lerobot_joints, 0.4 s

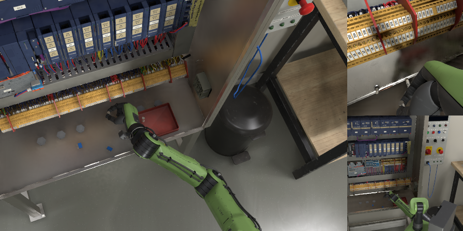R joints 28 35 98 -74 96, 650 -443 52, 76 9 -64, 16 -99 6, 0, tips 15 36 124, 16 57 125, 6 45 63, -10 42 56. Torso joints 311. Camera 373 7 1406, 5 -37 -93, -91 -39 11
{"j1.pos": 27.7, "j2.pos": 34.9, "j3.pos": 97.6, "j4.pos": -73.6, "j5.pos": 95.8, "grip.pos": 0, "thumb_x.pos": 15.0, "thumb_y.pos": 36.4, "thumb_z.pos": 124.4, "index_x.pos": 16.0, "index_y.pos": 56.7, "index_z.pos": 125.1, "middle_x.pos": 6.2, "middle_y.pos": 44.9, "middle_z.pos": 62.8, "ring_x.pos": -10.0, "ring_y.pos": 42.3, "ring_z.pos": 56.3, "t1.pos": 310.5}

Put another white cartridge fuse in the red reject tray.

{"j1.pos": 21.0, "j2.pos": 43.7, "j3.pos": 108.6, "j4.pos": -85.4, "j5.pos": 109.0, "grip.pos": 0, "thumb_x.pos": 15.9, "thumb_y.pos": 45.6, "thumb_z.pos": 121.3, "index_x.pos": 16.8, "index_y.pos": 49.4, "index_z.pos": 123.0, "middle_x.pos": 6.2, "middle_y.pos": 44.9, "middle_z.pos": 62.6, "ring_x.pos": -10.0, "ring_y.pos": 42.4, "ring_z.pos": 56.2, "t1.pos": 310.5}
